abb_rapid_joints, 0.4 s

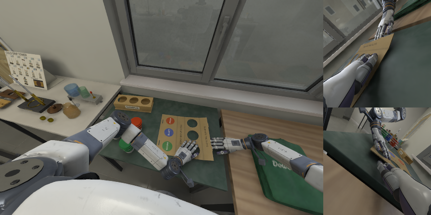R joints 53 47 -91 57 -37 64 63, 487 -274 686, -3 25 -97, -11 96 25, 28, tips 55 104 74, 26 141 99, 4 152 104, -18 144 98, -40 121 88. L joints 54 15 -122 102 -15 -69 106, 386 -63 681, 24 -13 -96, -86 43 -27, 34, tips 56 -104 74, 27 -147 92, 4 -158 96, -18 -147 94, -40 -123 85. Torso joints 690. Base. Camera 125 23 1401, 65 19 -74, 28 -96 0
T_ROB_R: MoveAbsJ [53.2,46.7,-91.0,57.1,-37.1,63.7,62.8], vmax, fine, tool0;
T_ROB_R: g_MoveTo 27.8;
T_ROB_R: Set_thumb [55.0,103.8,74.0];
T_ROB_R: Set_index [25.9,141.0,99.1];
T_ROB_R: Set_middle [3.6,152.2,103.9];
T_ROB_R: Set_ring [-17.8,144.2,98.2];
T_ROB_R: Set_little [-39.5,120.6,88.3];
T_ROB_L: MoveAbsJ [54.3,14.6,-121.5,101.8,-15.1,-68.7,106.4], vmax, fine, tool0;
T_ROB_L: g_MoveTo 33.7;
T_ROB_L: Set_thumb [55.6,-103.8,74.5];
T_ROB_L: Set_index [27.2,-146.7,92.3];
T_ROB_L: Set_middle [4.2,-158.3,95.5];
T_ROB_L: Set_ring [-18.0,-147.4,94.4];
T_ROB_L: Set_little [-39.7,-123.1,85.0];
Set_torso [690.5];
Set_base [0.0,0.0,0.0];

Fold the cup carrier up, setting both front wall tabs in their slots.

T_ROB_R: MoveAbsJ [55.0,48.7,-92.2,60.8,-39.5,61.4,65.6], vmax, fine, tool0;
T_ROB_R: g_MoveTo 29.8;
T_ROB_R: Set_thumb [54.9,103.8,74.2];
T_ROB_R: Set_index [27.2,144.8,95.5];
T_ROB_R: Set_middle [5.2,153.0,102.1];
T_ROB_R: Set_ring [-17.4,144.5,98.0];
T_ROB_R: Set_little [-40.2,123.0,84.8];
T_ROB_L: MoveAbsJ [53.2,13.5,-122.3,97.9,-14.3,-66.3,107.2], vmax, fine, tool0;
T_ROB_L: g_MoveTo 18.0;
T_ROB_L: Set_thumb [55.7,-103.4,75.1];
T_ROB_L: Set_index [26.1,-141.4,99.3];
T_ROB_L: Set_middle [4.2,-150.6,104.5];
T_ROB_L: Set_ring [-17.1,-144.0,98.3];
T_ROB_L: Set_little [-39.4,-123.1,85.0];
Set_base [0.0,0.2,0.0];
